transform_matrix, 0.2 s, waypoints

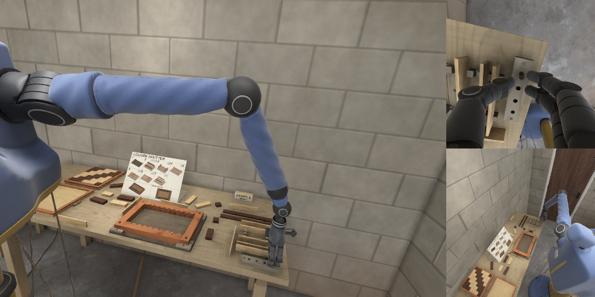R 56 -1047 57, -1 0 -100, -98 22 1, 18, tips 0 -21 177, 15 19 178, -15 19 178. Base. Camera -637 -641 790, 94 -18 -29, -16 -98 9
matrix: -0.218 -0.976 -0.008 0.056 -0.976 0.218 0.003 -1.047 -0.001 0.009 -1.000 0.057; gripper: 0.018; thumb: 0.000 -0.021 0.177; index: 0.015 0.019 0.178; middle: -0.015 0.019 0.178
base: 0.000 0.000 0.000

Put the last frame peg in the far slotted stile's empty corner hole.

matrix: -0.218 -0.976 -0.008 0.055 -0.976 0.218 0.002 -1.048 0.000 0.008 -1.000 0.052
